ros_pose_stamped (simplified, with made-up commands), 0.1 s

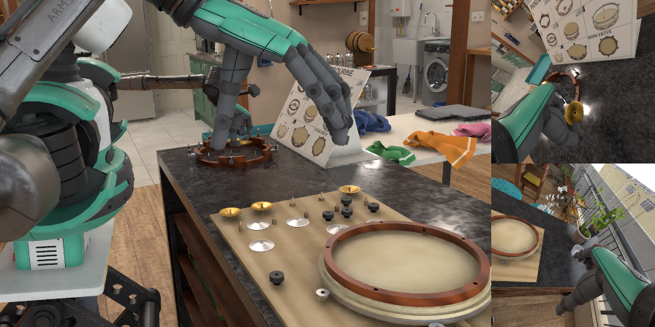R 302 -394 328, 5 -2 -100, 96 -29 5, 96, tips 15 -12 123, 21 106 124, 4 106 125, -13 107 122, -28 104 102. L 407 458 85, 1 -1 -100, -57 -82 0, 27, tips 16 -18 107, 16 -75 108, 6 -45 63, -10 -42 57, -21 -41 52. Base. Camera 193 -840 444, 16 94 -30, 98 -19 -6
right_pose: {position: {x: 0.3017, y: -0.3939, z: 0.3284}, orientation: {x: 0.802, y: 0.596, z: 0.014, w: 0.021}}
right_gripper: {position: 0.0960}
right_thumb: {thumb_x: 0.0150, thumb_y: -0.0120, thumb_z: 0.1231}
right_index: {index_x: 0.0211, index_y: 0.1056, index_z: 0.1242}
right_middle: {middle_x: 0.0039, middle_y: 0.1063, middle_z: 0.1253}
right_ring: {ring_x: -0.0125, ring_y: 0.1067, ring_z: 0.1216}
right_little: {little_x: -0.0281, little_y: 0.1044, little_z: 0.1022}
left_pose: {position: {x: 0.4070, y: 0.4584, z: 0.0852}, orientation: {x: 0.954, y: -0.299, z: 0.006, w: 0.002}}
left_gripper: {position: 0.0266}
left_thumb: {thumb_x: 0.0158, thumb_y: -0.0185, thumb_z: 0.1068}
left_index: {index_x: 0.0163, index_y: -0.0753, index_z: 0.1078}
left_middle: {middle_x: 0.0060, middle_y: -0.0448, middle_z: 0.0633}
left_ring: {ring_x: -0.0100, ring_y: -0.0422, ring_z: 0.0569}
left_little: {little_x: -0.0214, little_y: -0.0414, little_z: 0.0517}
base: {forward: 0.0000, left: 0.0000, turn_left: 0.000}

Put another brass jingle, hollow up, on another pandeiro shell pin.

right_pose: {position: {x: 0.3019, y: -0.3939, z: 0.3283}, orientation: {x: 0.802, y: 0.596, z: 0.014, w: 0.021}}
left_pose: {position: {x: 0.3853, y: 0.5084, z: 0.0849}, orientation: {x: 0.976, y: -0.219, z: 0.005, w: 0.000}}
left_gripper: {position: 0.0112}
left_thumb: {thumb_x: 0.0165, thumb_y: -0.0245, thumb_z: 0.1056}
left_index: {index_x: 0.0173, index_y: -0.0691, index_z: 0.1061}
left_ring: {ring_x: -0.0102, ring_y: -0.0420, ring_z: 0.0570}
left_little: {little_x: -0.0211, little_y: -0.0414, little_z: 0.0516}
base: {forward: 0.0001, left: -0.0001, turn_left: 0.000}
